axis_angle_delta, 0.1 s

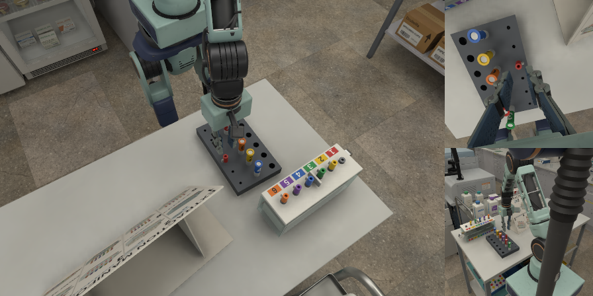R 494 -122 122, 0 0 -100, -4 -100 0, 26. Base. Camera 839 -354 792, -43 28 -86, 54 84 0

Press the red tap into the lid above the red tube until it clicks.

position: 0.0 0.0 -0.1
base: 0.0 0.0 0.0
